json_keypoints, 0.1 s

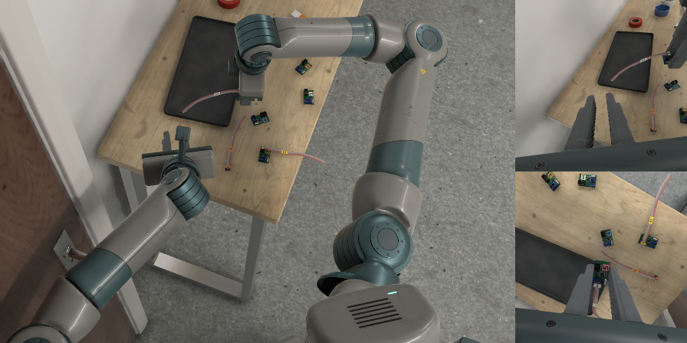R 411 -548 136, 9 -16 -98, -35 92 -18, 24. L 502 -374 166, 39 -67 -63, -86 -50 0, 18. Camera 193 192 1313, 10 -44 -89, -94 -34 7
{"right": {"points": [400.2, -529.0, 253.7, 418.9, -568.3, 139.7, 403.5, -528.1, 131.7]}, "left": {"points": [455.7, -293.4, 241.2, 486.0, -383.4, 165.5, 518.9, -364.3, 165.5]}}

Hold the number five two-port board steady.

{"right": {"points": [380.8, -556.5, 248.3, 388.0, -581.2, 130.7, 388.5, -561.4, 128.2]}, "left": {"points": [455.7, -293.6, 241.2, 486.1, -383.6, 165.5, 518.9, -364.5, 165.5]}}
